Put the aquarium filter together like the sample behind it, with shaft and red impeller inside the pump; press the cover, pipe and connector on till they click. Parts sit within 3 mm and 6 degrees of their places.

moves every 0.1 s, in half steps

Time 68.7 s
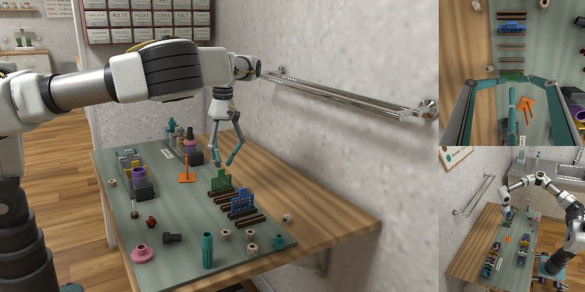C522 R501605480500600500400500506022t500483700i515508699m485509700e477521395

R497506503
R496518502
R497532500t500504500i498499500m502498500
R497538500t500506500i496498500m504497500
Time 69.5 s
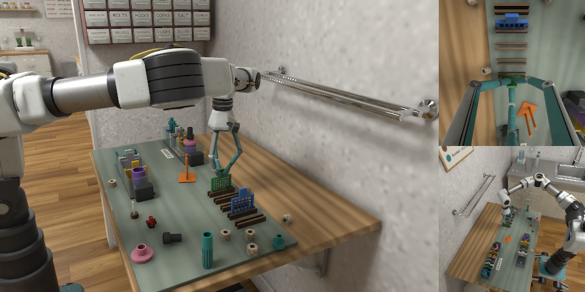C522 R501613480500600500400500506008t500492700i510506699m490506700e478525395

R497502500t500500499i496498500
Ri496498500
Ri496498500
Ri495498500
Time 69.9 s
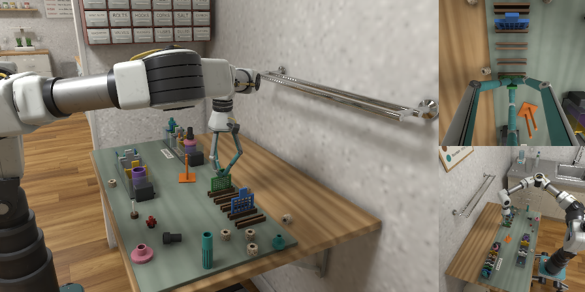C522 R501614480500600500400500506006t500492699i506503700m489507700e478525395

Rt500503499i496498498m506496498
Rt500507498i491496496m511493496
Rt500509497i489494494m514492494
R499494501
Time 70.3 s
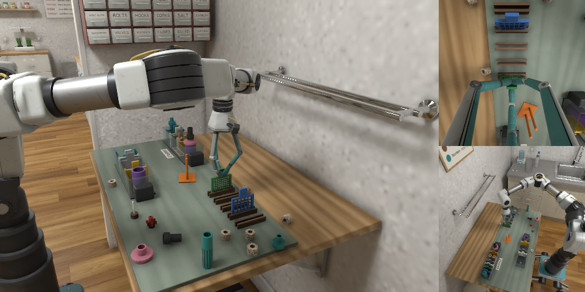C522 R501614480500600500400500506002t500494699i505502699m490505700e478525395

R497490500t500508497i488494495m514492495
R496476502
R496456502
R489430506
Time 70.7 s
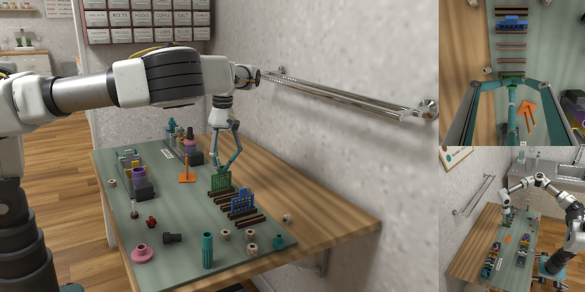C522 R501610480500600500400500506002t500494699i505502699m490505700e478524395

R472408513e490454502
R445406525
R414416541
R391438552
